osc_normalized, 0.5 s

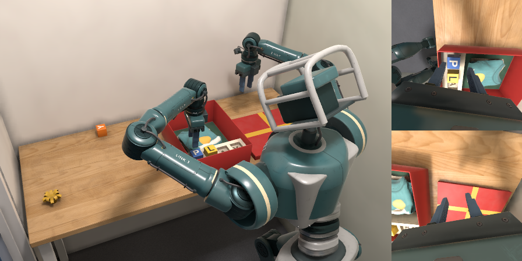R 551 -303 177, 1 1 -100, 9 -100 -1, 41. L 414 96 173, 2 1 -100, 91 -42 1, 50. Base. Camera -408 766 1033, 61 -50 -61, -63 -78 2

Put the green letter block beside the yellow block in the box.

[0.000, 0.000, 0.000, 0.000, 0.000, 0.000, 0.25, 0.154, 0.091, 0.040, 0.032, -0.046, -0.568, 0.09, 0.000, 0.000, 0.000]
